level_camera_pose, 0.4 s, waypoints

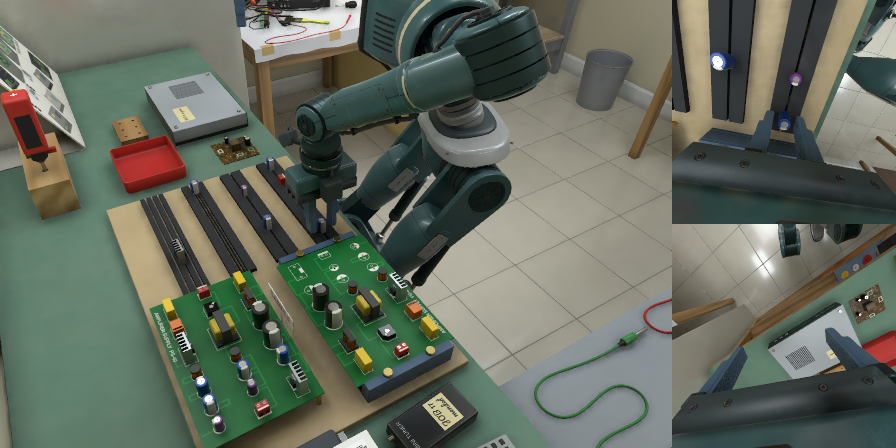R -219 437 1245, 0 100 0, 15 0 -99, 110. L -24 613 708, -1 100 1, 87 1 50, 29. Base. Camera 656, 0 66 75, 100 0 0
R445609561500600500515500401110 L494653427499600501587501550029 B500500500

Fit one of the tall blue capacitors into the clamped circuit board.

L494653427499600501587501549000
